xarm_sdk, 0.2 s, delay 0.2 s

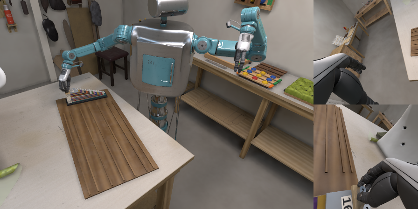R 241 -586 128, 1 0 -100, 100 -5 1, 8, tips 13 34 124, 25 56 126, 6 58 124. L 314 411 510, 0 0 -100, -100 0 0, 96, tips 15 12 123, 21 -106 124, 4 -106 125. Base. Camera 1312 241 937, -79 -15 -59, -23 97 5
right.set_servo_cartesian([240.8, -585.9, 127.9, 179.6, -0.2, 87.0])
right.set_gripper_position(75)
right.move_thumb(13.0, 33.6, 124.3)
right.move_index(24.6, 56.2, 126.0)
right.move_middle(5.6, 57.9, 124.3)
left.set_servo_cartesian([314.4, 411.3, 510.2, 180.0, -0.2, -90.0])
left.set_gripper_position(850)
left.move_thumb(15.1, 12.0, 123.1)
left.move_index(21.2, -105.7, 124.2)
left.move_middle(4.1, -106.2, 125.3)
base.move(0.0, 0.0, 0.0)

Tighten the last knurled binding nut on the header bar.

right.set_servo_cartesian([241.9, -587.9, 127.9, 179.8, -0.3, 74.7])
right.set_gripper_position(0)
right.move_thumb(20.0, 51.6, 118.3)
right.move_index(21.6, 46.2, 122.0)
right.move_middle(5.5, 52.0, 121.7)
left.set_servo_cartesian([314.5, 411.2, 509.9, 179.9, -0.2, -90.0])
